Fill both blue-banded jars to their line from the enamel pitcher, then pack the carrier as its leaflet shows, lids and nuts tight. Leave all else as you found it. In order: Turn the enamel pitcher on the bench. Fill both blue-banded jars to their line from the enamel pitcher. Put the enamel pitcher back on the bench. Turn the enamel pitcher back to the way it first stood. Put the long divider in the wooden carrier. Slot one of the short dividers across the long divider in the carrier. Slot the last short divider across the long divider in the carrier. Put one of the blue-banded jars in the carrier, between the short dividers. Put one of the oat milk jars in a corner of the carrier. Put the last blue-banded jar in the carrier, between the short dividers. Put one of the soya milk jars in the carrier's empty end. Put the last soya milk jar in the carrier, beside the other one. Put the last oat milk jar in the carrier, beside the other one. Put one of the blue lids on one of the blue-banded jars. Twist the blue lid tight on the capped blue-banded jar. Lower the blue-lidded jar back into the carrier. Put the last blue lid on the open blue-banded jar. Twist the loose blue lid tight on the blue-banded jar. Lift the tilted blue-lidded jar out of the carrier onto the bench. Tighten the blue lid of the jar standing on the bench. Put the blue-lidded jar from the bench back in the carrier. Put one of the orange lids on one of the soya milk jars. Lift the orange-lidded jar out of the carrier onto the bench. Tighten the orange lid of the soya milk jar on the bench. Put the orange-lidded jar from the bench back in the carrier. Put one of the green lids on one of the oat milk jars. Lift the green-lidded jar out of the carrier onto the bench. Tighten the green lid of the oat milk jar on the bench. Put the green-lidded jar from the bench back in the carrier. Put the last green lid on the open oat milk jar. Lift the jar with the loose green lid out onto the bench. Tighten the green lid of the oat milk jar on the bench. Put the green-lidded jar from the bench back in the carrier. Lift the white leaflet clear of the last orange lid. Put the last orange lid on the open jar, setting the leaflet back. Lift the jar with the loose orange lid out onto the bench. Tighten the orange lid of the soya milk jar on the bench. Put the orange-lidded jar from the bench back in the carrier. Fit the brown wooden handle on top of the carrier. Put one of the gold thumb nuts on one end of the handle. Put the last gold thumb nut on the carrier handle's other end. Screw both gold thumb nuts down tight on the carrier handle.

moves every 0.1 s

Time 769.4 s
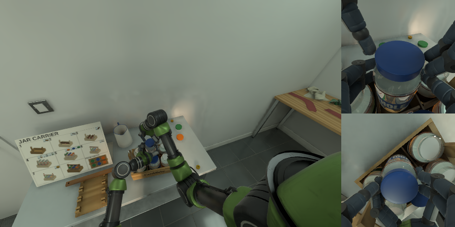C541 R470655367502600502596499470062t500460646i512539647m488539647e524648300 L470665365516538591599500483062t500540644i512462646m488459646e445660232 E480541

R500499499500459501500t500508500i500492500m500492500
R500499499500474501500t500512500i500488500m500488500
Rt500512500i500488500m500488500
Rt500499500i500492500m500500499
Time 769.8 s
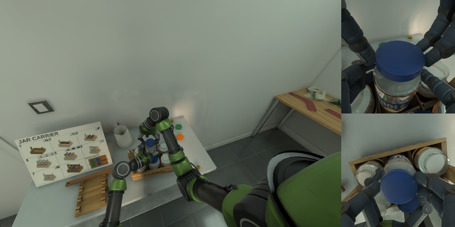C541 R469655366500600503600500507050t500466646i512532647m488534647e524646303 L470665365516538591599500483062t500540644i512462646m488460646e445660232 E480541

Rt500513497i500492498m500491498 Li500528493m500530493
Rt500527491i500482495m500480495
Rt500538484i500473490m500472491
Rt500536485i500473491m500471491
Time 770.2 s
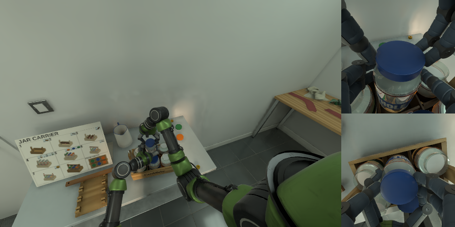C541 R469655367500600503600500507048t500467645i512531647m488534647e524646303 L470665365516538591599500483062t500540644i512462646m488460646e445660232 E480541

Ri500472491m500470491
hold
R501498499500503500500
R501498499500511500500
